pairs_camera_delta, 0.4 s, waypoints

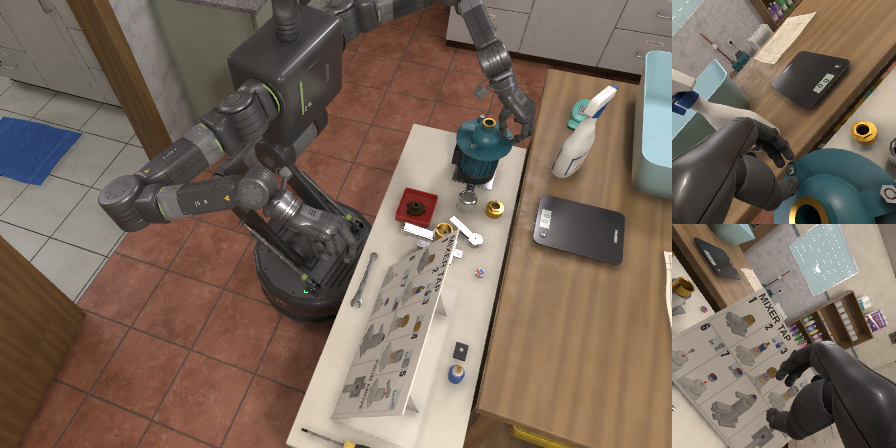R 0 68 1053, 29 82 49, 93 -11 -36, 35, tips 15 22 125, 24 72 126, 6 72 125, -10 40 66, -21 39 60. L 481 -245 1362, 4 57 82, -80 -47 36, 19, tips 15 -31 124, 24 -66 125, 6 -64 125, -10 -42 63, -21 -40 57. Base. Camera 1976, -4 -57 -82

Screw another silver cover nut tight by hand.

R: position x=+0 y=+1 z=+0 grip=+1 thumb thumb_x=+0 thumb_y=+0 thumb_z=+0 index index_x=+0 index_y=+0 index_z=+0 middle middle_x=+0 middle_y=-1 middle_z=+0 ring ring_x=+0 ring_y=+0 ring_z=+0 little little_x=+0 little_y=+0 little_z=+0 | L: position x=+1 y=+1 z=-1 rotation rx=-2.4 ry=-31.2 rz=-45.4 grip=+1 thumb thumb_x=+0 thumb_y=+1 thumb_z=+0 index index_x=+0 index_y=+2 index_z=+0 middle middle_x=+0 middle_y=+0 middle_z=+0 ring ring_x=+0 ring_y=+0 ring_z=+2 little little_x=+0 little_y=+0 little_z=+2 | base forward=+0 left=+0 turn_left=+0.0
